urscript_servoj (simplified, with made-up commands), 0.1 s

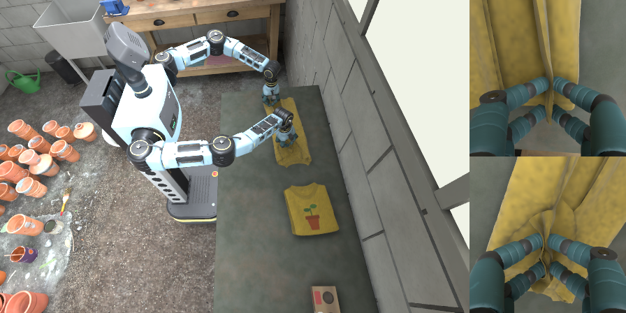R joints 83 1 -98 44 87 -69 14, 621 -8 846, 18 8 -98, 84 50 20, 0, tips 19 -10 128, 19 6 127, -19 9 128, -19 -8 128. L joints 87 42 -104 74 92 -74 37, 559 273 834, 0 0 -100, -99 -10 0, 0, tips 19 10 129, 19 -6 128, -19 -8 129, -19 8 129. Torso joints 668. Base. Camera 471 -634 1805, -10 50 -86, 99 1 -11
right: servoj([1.4473, 0.0135, -1.7036, 0.7652, 1.5099, -1.1977, 0.2446])
right: rq_move(255)
right: set_thumb([0.019, -0.010, 0.128])
right: set_index([0.019, 0.006, 0.127])
right: set_middle([-0.019, 0.009, 0.128])
right: set_ring([-0.019, -0.008, 0.128])
left: servoj([1.5222, 0.7388, -1.8182, 1.2862, 1.6133, -1.2860, 0.6476])
left: rq_move(255)
left: set_thumb([0.019, 0.010, 0.129])
left: set_index([0.019, -0.006, 0.128])
left: set_middle([-0.019, -0.008, 0.129])
left: set_ring([-0.019, 0.008, 0.129])
set_torso([0.668])
set_base([0.000, 0.000, 0.0000])

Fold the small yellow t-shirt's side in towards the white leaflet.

right: servoj([1.4317, 0.0100, -1.6934, 0.7362, 1.5168, -1.1752, 0.1908])
right: set_thumb([0.019, 0.012, 0.115])
right: set_index([0.019, -0.024, 0.105])
right: set_middle([-0.019, -0.024, 0.105])
right: set_ring([-0.019, 0.025, 0.105])
left: servoj([1.5176, 0.7142, -1.8178, 1.2390, 1.6217, -1.2835, 0.6249])
left: set_thumb([0.019, -0.014, 0.115])
left: set_index([0.019, 0.026, 0.104])
left: set_middle([-0.019, 0.026, 0.103])
left: set_ring([-0.019, -0.027, 0.102])
